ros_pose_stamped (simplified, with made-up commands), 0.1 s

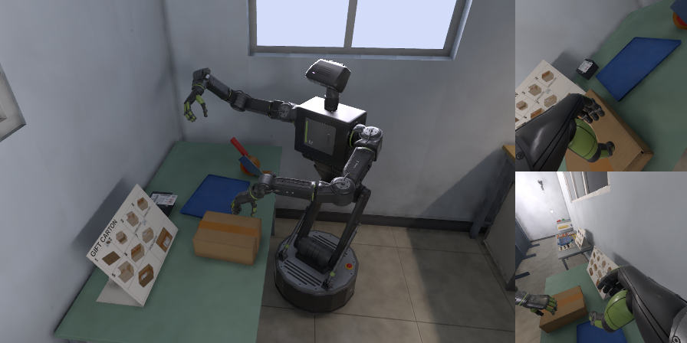R 424 -448 475, 16 68 -71, 98 -17 6, 43, tips 14 18 124, 21 76 125, 4 76 125, -12 77 122, -27 79 109. L 509 -89 155, 1 0 -100, -25 97 0, 50, tips 15 -14 124, 21 -79 126, 4 -79 125, -12 -80 122, -27 -82 110. Base. Camera 1338 748 1177, -61 -56 -57, -67 74 -1
right_pose: {position: {x: 0.4243, y: -0.4484, z: 0.4749}, orientation: {x: -0.700, y: -0.606, z: -0.306, w: 0.224}}
right_gripper: {position: 0.0435}
right_thumb: {thumb_x: 0.0144, thumb_y: 0.0177, thumb_z: 0.1242}
right_index: {index_x: 0.0212, index_y: 0.0762, index_z: 0.1254}
right_middle: {middle_x: 0.0040, middle_y: 0.0761, middle_z: 0.1252}
right_ring: {ring_x: -0.0125, ring_y: 0.0768, ring_z: 0.1219}
right_little: {little_x: -0.0274, little_y: 0.0789, little_z: 0.1090}
left_pose: {position: {x: 0.5091, y: -0.0893, z: 0.1549}, orientation: {x: -0.124, y: 0.992, z: -0.002, w: 0.003}}
left_gripper: {position: 0.0502}
left_thumb: {thumb_x: 0.0153, thumb_y: -0.0141, thumb_z: 0.1242}
left_index: {index_x: 0.0215, index_y: -0.0793, index_z: 0.1255}
left_middle: {middle_x: 0.0039, middle_y: -0.0793, middle_z: 0.1252}
left_ring: {ring_x: -0.0123, ring_y: -0.0802, ring_z: 0.1218}
left_little: {little_x: -0.0275, little_y: -0.0817, little_z: 0.1096}
base: {forward: 0.0000, left: 0.0000, turn_left: 0.000}

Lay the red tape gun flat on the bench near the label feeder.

right_pose: {position: {x: 0.4184, y: -0.4415, z: 0.4796}, orientation: {x: -0.667, y: -0.555, z: -0.373, w: 0.330}}
right_gripper: {position: 0.0433}
right_thumb: {thumb_x: 0.0146, thumb_y: 0.0175, thumb_z: 0.1243}
right_index: {index_x: 0.0212, index_y: 0.0758, index_z: 0.1257}
right_middle: {middle_x: 0.0041, middle_y: 0.0759, middle_z: 0.1255}
right_ring: {ring_x: -0.0125, ring_y: 0.0774, ring_z: 0.1219}
right_little: {little_x: -0.0274, little_y: 0.0787, little_z: 0.1090}
left_pose: {position: {x: 0.5094, y: -0.0897, z: 0.1538}, orientation: {x: -0.124, y: 0.992, z: -0.002, w: 0.003}}
left_gripper: {position: 0.0505}
left_thumb: {thumb_x: 0.0154, thumb_y: -0.0139, thumb_z: 0.1242}
left_index: {index_x: 0.0215, index_y: -0.0791, index_z: 0.1255}
left_middle: {middle_x: 0.0038, middle_y: -0.0793, middle_z: 0.1258}
left_ring: {ring_x: -0.0121, ring_y: -0.0797, ring_z: 0.1218}
left_little: {little_x: -0.0276, little_y: -0.0817, little_z: 0.1096}
base: {forward: 0.0000, left: -0.0001, turn_left: 0.000}
